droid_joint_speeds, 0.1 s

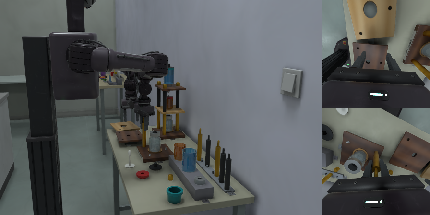R joints 84 -9 -103 82 -77 -5 154, 371 120 131, 0 0 -100, -46 89 0, 20. L joints 97 79 -124 119 -65 -12 38, 342 346 112, 0 0 -100, 100 1 0, 61. Torso joints 758. Base. Camera 56 -1367 602, 26 94 -23, 97 -26 1

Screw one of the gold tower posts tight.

[0.00, 0.00, 0.00, 0.00, 0.00, 0.00, 0.00, 0.68, 0.00, 0.00, 0.00, 0.00, 0.00, 0.00, 0.00, 0.45, 0.000, 0.000, 0.000, 0.00]
